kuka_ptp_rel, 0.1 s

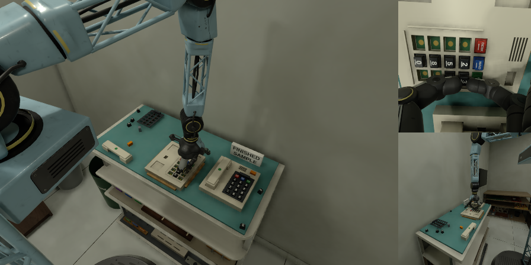R joints 24 74 3 108 35 -2 -48, 541 -181 50, 0 2 -100, 98 -18 0, 6, tips 0 -16 158, 30 115 165, 0 13 160, -30 116 164. Torso joints 904. Base. Camera -98 -452 896, 69 25 -68, 37 -93 3

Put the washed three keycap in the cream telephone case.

GRIP(3.4)
SET_index({index_x 0.0, index_y -2.0, index_z 2.0})
